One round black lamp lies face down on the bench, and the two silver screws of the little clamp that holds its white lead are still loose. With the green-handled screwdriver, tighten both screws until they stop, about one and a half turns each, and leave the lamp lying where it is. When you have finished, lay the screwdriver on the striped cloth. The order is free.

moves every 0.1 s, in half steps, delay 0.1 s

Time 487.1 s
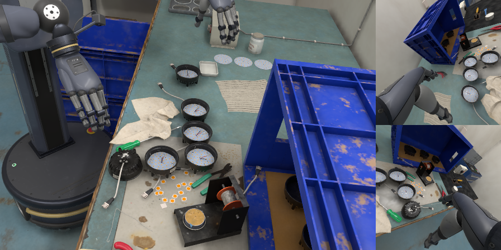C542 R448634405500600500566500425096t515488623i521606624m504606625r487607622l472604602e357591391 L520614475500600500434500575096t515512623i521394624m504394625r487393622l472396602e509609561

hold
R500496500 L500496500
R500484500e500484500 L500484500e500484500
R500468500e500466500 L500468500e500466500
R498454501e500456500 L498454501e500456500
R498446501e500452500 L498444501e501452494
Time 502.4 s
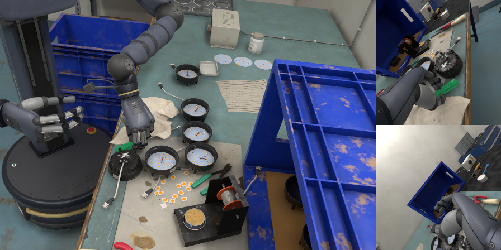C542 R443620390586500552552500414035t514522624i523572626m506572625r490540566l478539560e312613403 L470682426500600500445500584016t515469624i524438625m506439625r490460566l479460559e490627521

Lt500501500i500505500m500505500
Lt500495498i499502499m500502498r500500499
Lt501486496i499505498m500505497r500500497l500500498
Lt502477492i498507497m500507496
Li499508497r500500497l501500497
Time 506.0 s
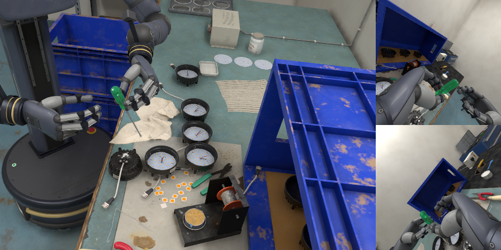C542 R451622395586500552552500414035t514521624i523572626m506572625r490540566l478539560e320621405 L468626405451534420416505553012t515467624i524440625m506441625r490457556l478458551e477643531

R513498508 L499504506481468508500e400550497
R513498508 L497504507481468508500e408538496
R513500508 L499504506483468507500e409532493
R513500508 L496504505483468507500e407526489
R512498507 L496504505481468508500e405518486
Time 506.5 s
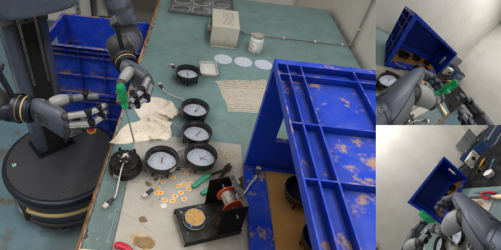C542 R455623397586500552552500414035t515521624i523572626m506572625r490540566l478539560e323624406 L469627406478515404403505523012t515467624i524440625m506441625r490457556l478458551e447656530

R512500507 L496504505481468508500e406512485
R512500507 L497504502484472505500e422506484
R508500504 L498502501489478505500
R504500502 L501500502492488503500e466500491
hold
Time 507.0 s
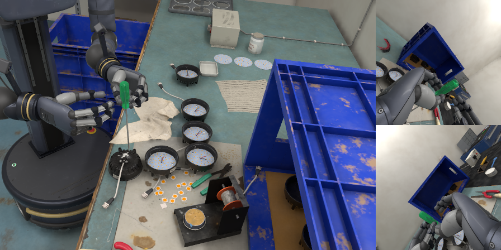C542 R457622398586500552552500414035t515521624i523572626m506572625r490540566l478539560e325626407 L469627407500502400400501500012t515467624i524440625m506441625r490457556l478458551e431658527

L498500501
hold
R501500502t500503500i500497500m500498500 L500500500
R513500508t501504499i500497499
R532500520t500502500i500498500m500499500
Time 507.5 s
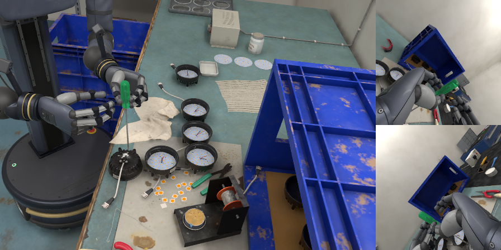C542 R457622399586500552552500414035t515522624i523571626m506572625r490540566l478539560e325626407 L469627407502500400400500498012t515467624i524440625m506441625r490457556l478458551e429658527

R545500528t500504499i500497499m500499499
R545498528t500499500i501500500m500499500
R532498520t500502500i500498500m500498500
Rt501506499i500497500m500496500r500500498l501500498
Rt500499500i500501500m501500500r500500499l501500500
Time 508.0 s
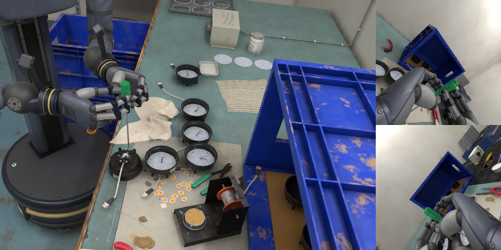C542 R467622405586500552552500414028t515525624i524568625m506569625r490540566l478539560e335633411 L469627407502500400400500498012t515467624i524440625m506441625r490457556l478458551e429658526

Rt500499500i500499500m500499500r500500501
Rt500501501i500496500m500496500r500500501l500500501
Ri500496500
Ri500495500
Rt500504500i501500500m500496500
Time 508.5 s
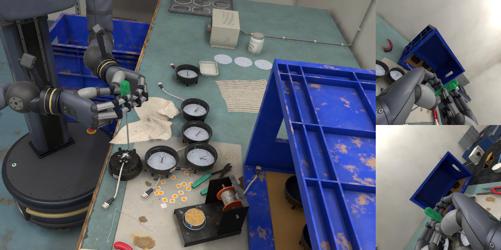C542 R467622404586500552552500414022t515528624i524564625m506565625r490540566l479539560e335633411 L469627407502500400400500498012t515467624i524440625m506441625r490457556l478458551e429658526

Rt500504500i500501500m500496500
Rt500504500i500501500m500501500
Rt500505498i499496499m500497498
Rt501514495i499491498m500493497r500500497l500500498
Rt502522491i498487496m500487495l501500497
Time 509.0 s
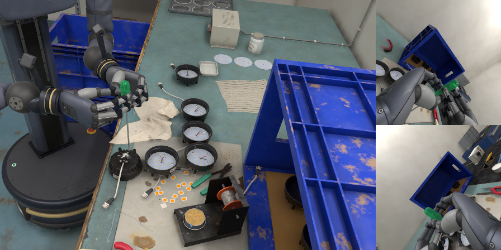C542 R467622404586500552552500414017t515532624i524564625m506564625r490540566l479539560e335633411 L469627407502500400400500498012t515467624i524440625m506441625r490457556l478458551e429658527

Rt502523491i498487496r500500497
Rm499488495r500500497l501501497
Rr500500497 Lt503481494m500510495
Rl500500498
Rm499488495r500500497l500500498
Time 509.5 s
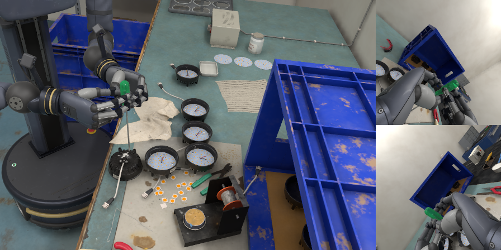C542 R467622404586500552552500414014t515533624i524562625m506563625r490540561l479540555e335633411 L469627407502500400400500498012t515468624i524440625m506441625r490457556l478458551e429658527

hold
Rr500501497l500501498
Lt502482494i498509497m499509496
Lt501492498i499504499m500504499
Rr499501498l500501498 Lt500501500i500499500m500499500
Lt500502500i500498500m500498500
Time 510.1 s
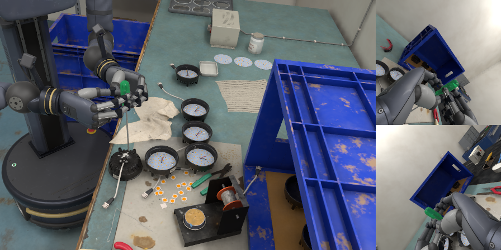C542 R467622404586500552552500414014t515533624i524562625m506563625r490541558l479541553e335633411 L469627407502500400400500498012t515468624i523440625m506441625r490457556l478458551e429658527

Lt500503500i500497500m500497500
Rr500502499 Lt500503500i500496500m500496500
Lt500508500i500493500m500491500r500501502l500501501
Lt500506500i500494500r500502506l501502505
Lt500504500r500501504l500501504
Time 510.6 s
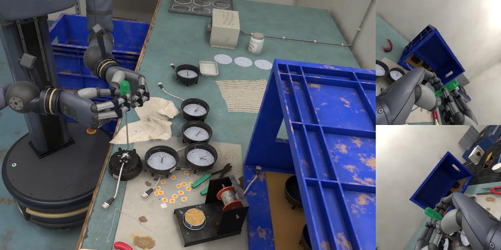C542 R467622404586500552552500414014t515533624i524562625m506562625r490543556l478541551e335633411 L469627407502500400400500498026t515475624i523433625m506434625r490458557l478459551e429658526

Li500498500r500503504l500501503
Lm500499500r500502504l501502503
L498498523506498501500t500501500i500498500m500498500l501502503e525504520
L499496553516498502500e559506545
L500494550516500502500r500500502l501500502e584500543
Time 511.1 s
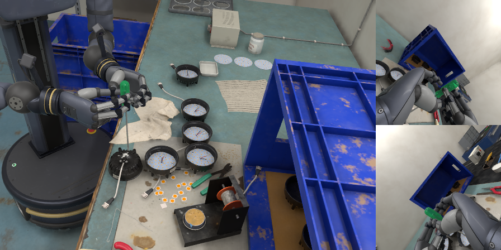C542 R467622404586500552552500414014t515533624i524562625m506562625r490543556l478541551e335633411 L468627410503503400400500497032t515477624i523430625m506429625r490461564l479462557e435659531

L499496524e594488522
Lr500499502e597478506
Ll500499501e595472499
Le592466494
Le587462491
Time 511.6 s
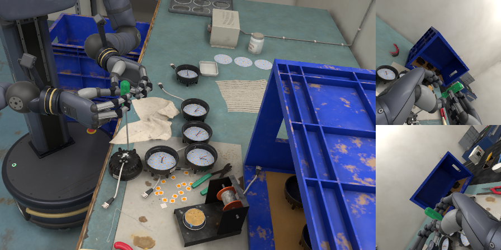C542 R467622404586500552552500414014t515533624i524562625m506562625r490543556l478541551e335633411 L468627415502508400400499497034t514478624i523429625m506429625r490460566l479461559e459653533

Le583456488
Le578450484
Le573446480
L500494507507498500500i500499500e555458485
L501480523523498502500
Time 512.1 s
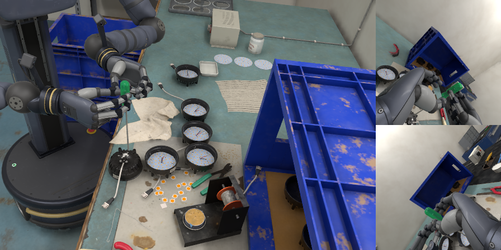C542 R467622404586500552552500414014t515533624i524562625m506562625r490543556l478541551e335633411 L468626415502508400400499497034t514478624i523429625m506429625r490460566l479461560e476643530

L500466529534498504500
L499458520538498504500
L497456507538498504500
L499456498538498504500e511464433
L498456494538498504500e508456425
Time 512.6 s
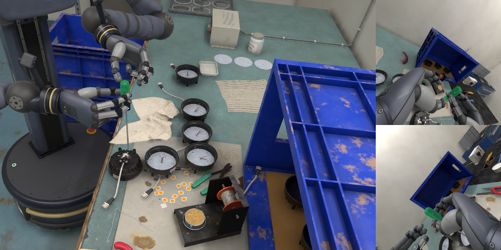C542 R467622405586500552552500414014t515533624i524562625m506562625r490543556l478541551e335633411 L469619420504535407400498495034t514478624i523428625m506429625r490460566l479461560e482636523

L499458491538498504500
L500462488540498502500
L500466486540496502500
L487464477530502502500e523408437
L476474475517508501500e572346467
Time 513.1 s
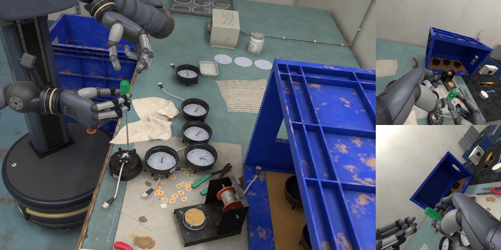C542 R467622405586500552552500414014t515533624i524562625m506562625r490543556l478541551e335633411 L469610418504566425400497492034t514478624i523428625m506429625r490460566l479461560e482624503

L498490494513500501500e590304498
L524502511514492503500e556350509
L520500508512492504500e518430502
L506498498509498503500e501474494
L498494494510500501500
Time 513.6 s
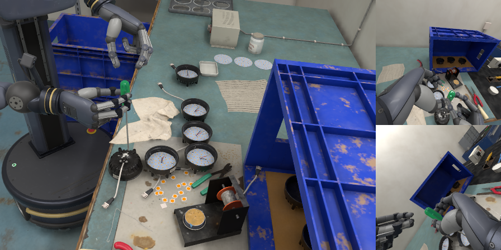C542 R467622405586500552552500414014t515533624i524562625m506562625r490543556l478541551e335633411 L468607417504576436401497490034t514478624i523428625m506428625r490460566l479461560e495589499

L500494493510500501500
L499492491516498502500e492478484
L501488483526498502500e484446472
Re500498500 L498484475534498504500e473424463
L497486471538498504500e463420458
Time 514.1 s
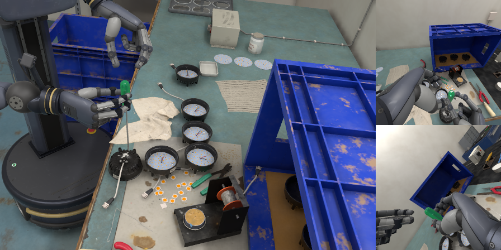C542 R467622405586500552552500414014t515533624i524562625m506562625r490543556l478541551e335633411 L468606414504584447401497489034t514478624i523428625m506428625r490460566l479461560e493582495

Re500498500 L498488468538498504500i500501500e455424458
L501490468538498504500e447428456
L500494471538496504500t501499500m500501500e441436457
L498504472538496504500e433454456
L500512474533498502500t501497500i500501500e436476458
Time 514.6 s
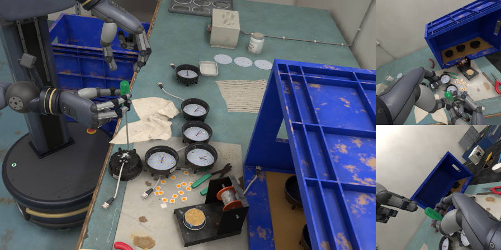C542 R467622405586500552552500414014t515533624i524562625m506562625r490543556l478541551e335633411 L468604407501599483401498485033t515477624i523429625m506429625r490460566l479461560e477560481

L501524483526498502500t500493499i500504499m500503499r500500498l500500498e454506466
L501526494517498501500t500499500i500501500m500501500r501500500l501500500e472514480
Rt501522492i498487495 L503516501507500500500t500502500r500500501e490508492
Lr500500501l500500501
Lt500502500
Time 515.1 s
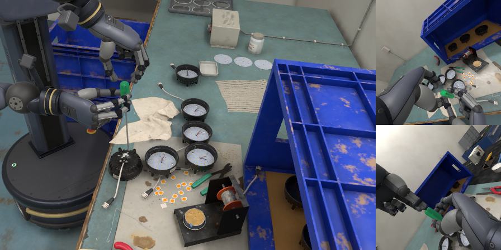C542 R467622404586500552552500414014t515533624i523562625m506562625r490543556l478541551e335633411 L468609404500600501401500484029t515474624i523431625m506431625r490460566l479461559e470562476

hold
L500506500t500498500i500501500m500501500
L501518502t500493499i500503499m500503499r500500498l501500498
L502528503t500499500i500501500m500501500r500500499l501500500
L502530503t500493499i500504499m500504499l500500499
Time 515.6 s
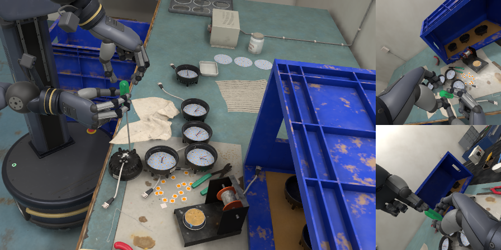C542 R467622404586500552552500414014t514532624i523561625m506562625r490543556l478541551e335633411 L468610405500600500401500484028t515474624i523431625m506431625r490460566l478461559e471562476

L501524502t500501501i500501501m500501501r500500501l500500501
Lt500496500i500501500m500502500
Lt501491498i500503500m500503499r500500498l500499498
Lt500501500i500503500m500503500r500500501l500500501
Lt500502500i500509500m500504500r500500501l500500501
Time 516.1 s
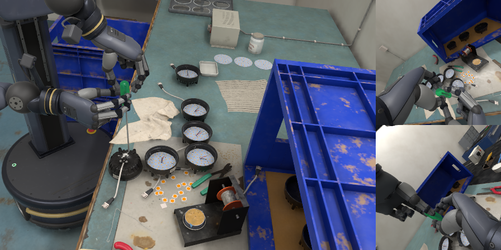C542 R467622404586500552552500414014t514532624i523561625m506562624r490543556l478541551e335633411 L468615405500600500401500484019t515469624i523435625m506435625r490460565l478461558e471565476

Li500504501m500503501
Li500505500m500504500
Rt503523491i499489496 L498500501i500503500m500505500
Lt500497499i500503499m500501499
Lt501486497i499507498m500505498r500500498l501500498
